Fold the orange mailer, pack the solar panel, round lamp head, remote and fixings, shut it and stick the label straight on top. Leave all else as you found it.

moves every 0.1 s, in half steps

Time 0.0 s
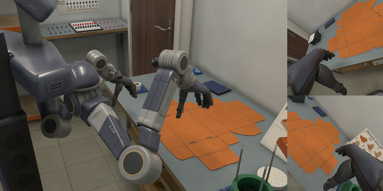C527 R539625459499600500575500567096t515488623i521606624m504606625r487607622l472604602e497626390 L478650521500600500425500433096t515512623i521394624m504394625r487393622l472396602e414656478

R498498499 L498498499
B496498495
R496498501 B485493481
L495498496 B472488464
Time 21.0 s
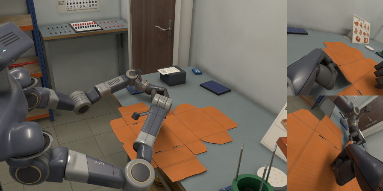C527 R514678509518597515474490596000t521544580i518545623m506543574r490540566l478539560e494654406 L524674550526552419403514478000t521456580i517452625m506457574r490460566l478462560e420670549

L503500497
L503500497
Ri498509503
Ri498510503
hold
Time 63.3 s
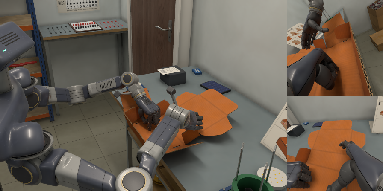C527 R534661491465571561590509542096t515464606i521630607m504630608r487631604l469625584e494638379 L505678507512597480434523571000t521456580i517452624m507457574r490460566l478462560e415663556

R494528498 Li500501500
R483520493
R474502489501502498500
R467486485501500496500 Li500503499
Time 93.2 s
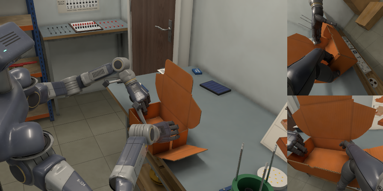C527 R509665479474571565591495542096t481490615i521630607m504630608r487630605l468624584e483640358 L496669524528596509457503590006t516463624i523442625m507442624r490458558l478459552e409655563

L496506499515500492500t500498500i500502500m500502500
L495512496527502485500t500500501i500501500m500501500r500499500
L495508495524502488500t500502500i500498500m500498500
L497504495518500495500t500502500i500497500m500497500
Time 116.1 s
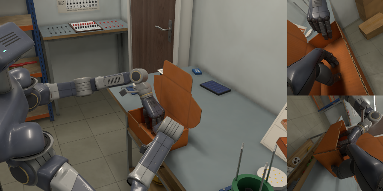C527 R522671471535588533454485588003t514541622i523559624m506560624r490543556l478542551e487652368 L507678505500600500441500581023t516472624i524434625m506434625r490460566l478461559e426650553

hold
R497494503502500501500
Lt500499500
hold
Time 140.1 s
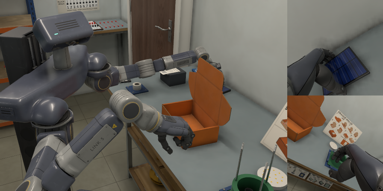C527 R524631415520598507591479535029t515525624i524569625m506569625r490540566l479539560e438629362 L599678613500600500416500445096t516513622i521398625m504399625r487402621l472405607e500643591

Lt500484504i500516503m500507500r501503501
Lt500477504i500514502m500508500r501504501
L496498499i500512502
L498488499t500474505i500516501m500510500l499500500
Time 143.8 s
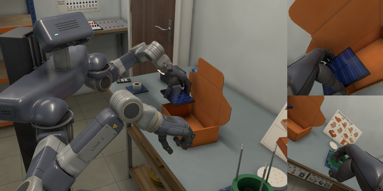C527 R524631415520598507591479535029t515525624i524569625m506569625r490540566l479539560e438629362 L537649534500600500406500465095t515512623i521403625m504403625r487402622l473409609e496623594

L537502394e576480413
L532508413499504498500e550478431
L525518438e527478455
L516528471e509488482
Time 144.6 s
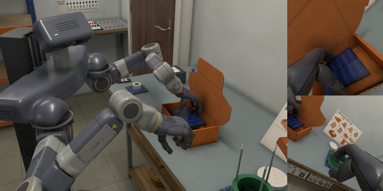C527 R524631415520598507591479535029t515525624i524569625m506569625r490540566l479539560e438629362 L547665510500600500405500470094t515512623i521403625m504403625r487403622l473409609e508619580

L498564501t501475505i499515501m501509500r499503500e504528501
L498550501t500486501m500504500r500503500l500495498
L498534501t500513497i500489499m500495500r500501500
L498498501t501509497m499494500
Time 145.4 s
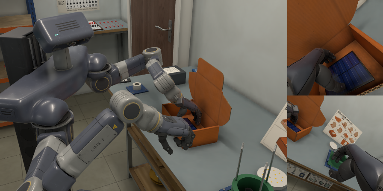C527 R524631415520598507591479535029t515525624i524569625m506569625r490540566l479539560e438629362 L547674510500600499405500470081t515502624i521406625m504406625r487405622l473404607e509624580

L498494501t500502501i500497500m500497500r500497500l500498499
L498482501
L498464501t500501500i500498500m500498500
L496444501e495466496
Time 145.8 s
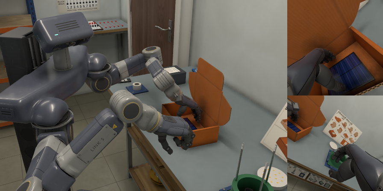C527 R524631415520598507591479535029t515525624i524569625m506569625r490540566l479539560e438629362 L547670510500600500405500470085t515503624i521403625m504403625r487403622l472402606e508622580

L496430501e495466495
L494422498e503486490
L494422500500504500500e508508492
L492438512499522496500e491514518
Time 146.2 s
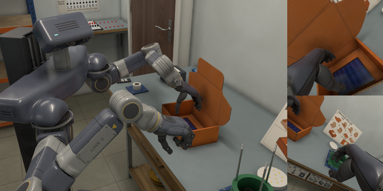C527 R524631415520598507591479535029t515525624i524569625m506569625r490540566l479539560e438629362 L546654510500600499404500471085t515503624i521403625m504403625r487403622l472402606e509618579

L492454523499540489500e472526548
L490460528497550487500e458530561
L490462528497554489500e450526563
L490464528499554489500e449530557
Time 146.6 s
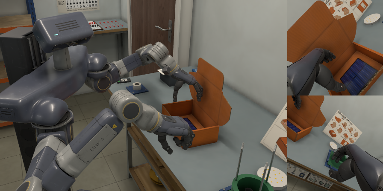C527 R524631415520598507591479535029t515525624i524569625m506569625r490540566l479539560e438629362 L545644515508600497401508506085t515503624i521403625m504403625r487403622l472402606e500623591

L491462526499552489500
L491462526497552489500
L492462529497552487500
L492462529499552487500
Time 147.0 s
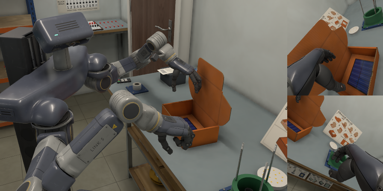C527 R524631415520598507591479535029t515525624i524569625m506569625r490540566l479539560e438629362 L543636521514599491412517545085t515503624i521403625m504403625r487403622l472402606e491634599

L491464526499548489500
L494478515498530493500e490516506
Le495502503
hold
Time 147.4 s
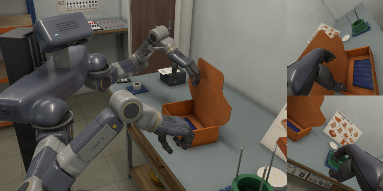C527 R524631415520598507591479535029t515525624i524569625m506569625r490540566l479539560e438629362 L542631524517598486426522563085t515503624i521403625m504403625r487403622l472402606e489638601

hold
hold
hold
L498500501
L497502503
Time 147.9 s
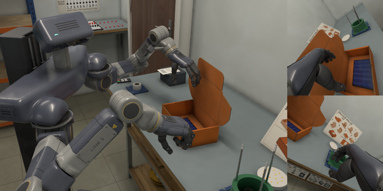C527 R524631415520598507591479535029t515525624i524569625m506569625r490540566l479539560e438629362 L542631524517598486426522563085t515503624i521403625m504403625r487403622l472402606e489638601

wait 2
L498498499
hold
B500500503
B499499513
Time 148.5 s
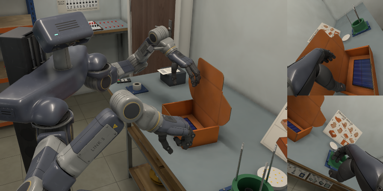C527 R524631416520598507591479536029t515525624i524569625m506569625r490540566l479539560e439629362 L542631525517598486425522563085t515503624i521403625m504403625r487403622l472402606e489638601

B498497528
B497496542
B497495553
B497494562
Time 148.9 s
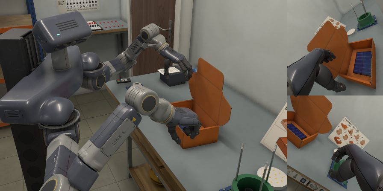C527 R532631430518598510585479548029t515525624i524569625m506569625r490540566l479539560e453629364 L534631541519598489417522552085t515503624i521403625m504403625r487403622l472402606e473638608

B496493568
B496493570
B496493569
B496493566
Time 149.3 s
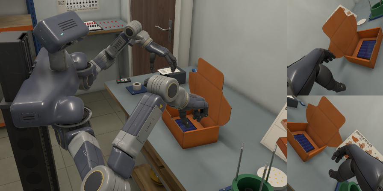C527 R540631450516598513574479563029t515525624i524569625m506569625r490540566l479539560e477629371 L521631559521598492409522535085t515503624i521403625m504403625r487403622l472402606e445638614

B497494559
B497495549
B498496537
B499498524
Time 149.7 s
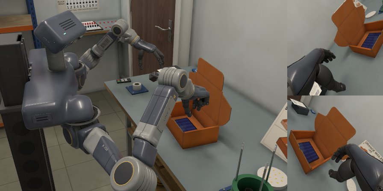C527 R543631468514598516563479575029t515525624i524569625m506569625r490540566l479539560e493629380 L507631573522598496404522520085t515503624i521403625m504403625r487403622l472402606e424638615

hold
hold
hold
hold
hold
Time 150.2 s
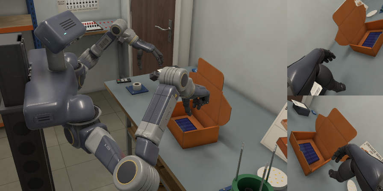C527 R544631469514598516563479575029t515525624i524569625m506569625r490540566l479539560e495629381 L506631574521598496404522519085t515503624i521403625m504403625r487403622l472402606e422638615

hold
Rt500493501i500510500m501504500r500500501
Rt499473501i500525499m500520500r500500512l501500505
Rt499457494i498543491m499538495r497523541l499507529
Rt500450483i497546484m498551486r495565545l494541545
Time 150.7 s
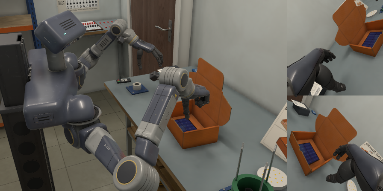C527 R544631469514598516563479575077t514500625i524595624m506589625r490541584l480538570e495629381 L506631574521598496404522519085t515503624i521403625m504403625r487403622l472402606e422638615

Rt500465482m498537486r498582525l489578524
Ri499518489l489576494
Rt501494494m499509493l496545479
Rt501498497r501514493l502511490
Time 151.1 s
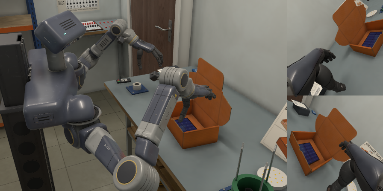C527 R544631469514598516562479575096t514465607i521629608m504627611r487622609l467620589e495629381 L506631574521598496404522519085t515503624i521403625m504403625r487403622l472402606e422638615

R502502492500504500500t501501500i500499500m500501500r500506498l503503497
R526524459499524504500t500504503i500497502m500498502r500503499
R550546423498544508500t500502502m500498502e464512473
R562554403500552508500t500502502m500500499e458512472
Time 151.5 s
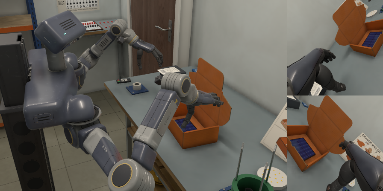C527 R549637460513598513575482563096t515467609i521627609m504627610r488628607l470622587e490631378 L506631574521598496404522519085t515503624i521403625m504403625r487403622l472402606e422639615

R564552403498554508500t500499499i500501499m500501500e467506478
R571546416498554508500t500499500i500500501m500500501e488498492
R581538431497556510500i500500501e516484511
R600522455497556510500i500499501e547470532
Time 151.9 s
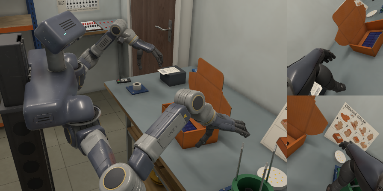C527 R566647441510599507596489527096t515466609i521627610m504628611r488628607l470623587e488630376 L506631574521598496404522519085t515503624i521403625m504403625r487403622l472402606e422639615

R615508475496558507500e572456555
R624502488496558507500e587454578
R626498493498558508500e595478599
R614514494498554508500e587498605
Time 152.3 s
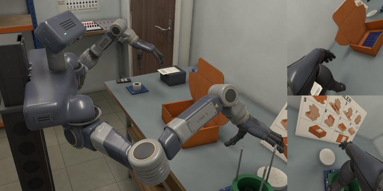C527 R593649436504600503598497483096t515466609i521626610m504627611r488628607l470623587e506623392 L506631574522598496404522519085t515503624i521403625m504403625r487403622l472402606e422638615

R597538495496546505500
R575570498497534503500
R552590500498524501500
R525562499498514499500
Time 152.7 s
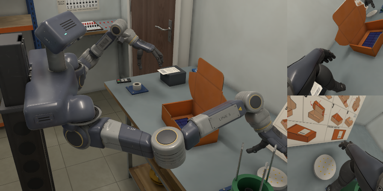C527 R610664435499600500590501456096t515466609i521627610m504627611r488628607l470623587e517628409 L506631574521598496404522519085t515503624i521403625m504403625r487403622l472402606e422638615

R506520502
hold
hold
hold
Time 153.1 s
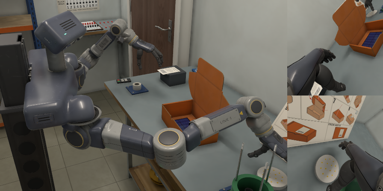C527 R611666435500600500589500455096t515466609i521627610m504627611r488628607l470623587e518629410 L506631574522598496404522519085t515503624i521403625m504403625r487403622l472402606e422638615

hold
R499498502
R499498502
hold
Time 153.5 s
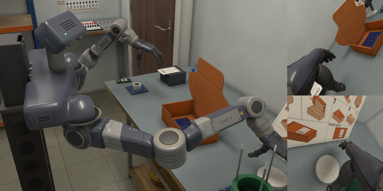C527 R611666435500600500589500455096t515466609i521627610m504627611r488628607l470623587e518629411 L506631574521598496404522519085t515503624i521403625m504403625r487403622l472402606e422638615

hold
R500522500t500503503i500496504m500495504r500496504l501496505
R501546498t500510508i500488509m500488509r500488509l502490510e501518498
R499550496t500510508i500495504m500496503r500493505l501495505
